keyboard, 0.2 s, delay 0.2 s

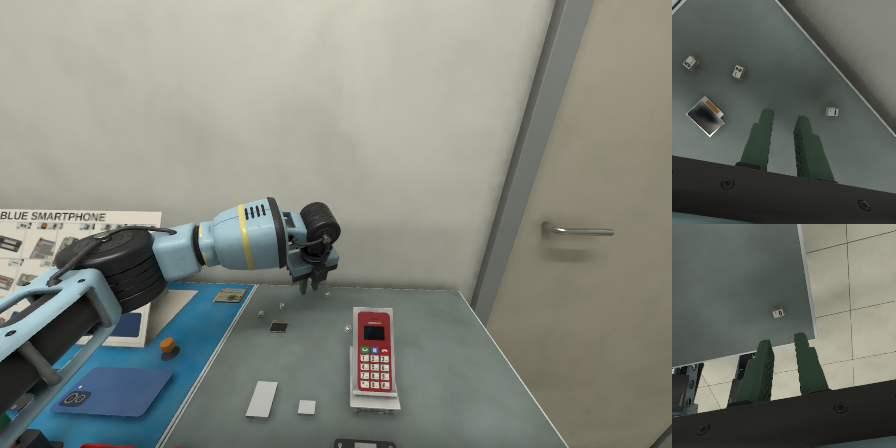R 303 348 41, 0 100 0, 100 0 -4, 22. L -70 366 475, -18 94 29, 86 1 51, 22. Base. Head 22 22. Camera 438, 0 38 93, 100 0 0

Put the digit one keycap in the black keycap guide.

L> d14 f13 w14 q3 j1
